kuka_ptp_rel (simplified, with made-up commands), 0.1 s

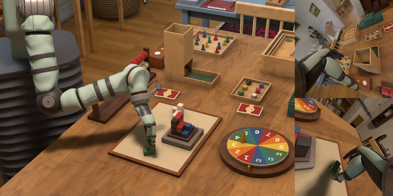R joints -3 27 16 109 35 -124 119, 315 -524 76, 0 1 -100, -1 -100 -1, 36, tips 12 6 105, 13 73 105, 5 36 62. L joints 64 10 -30 98 77 -148 111, 514 -3 336, 0 0 -100, -100 0 0, 81, tips 13 10 103, 18 -89 104, 3 -89 105. Torso joints 288. Base. Camera -13 -1770 1038, 21 82 -53, 96 -28 -5

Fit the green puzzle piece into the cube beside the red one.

R: PTP_REL {A1 0.06, A2 0.04, A3 0.01, A4 -0.12, A5 -0.03, A6 0.08, A7 -0.06}
R: GRIP(36.7)
L: PTP_REL {A1 -0.01, A2 0.02, A3 0.01, A4 -0.01, A5 -0.03, A6 0.06, A7 -0.06}
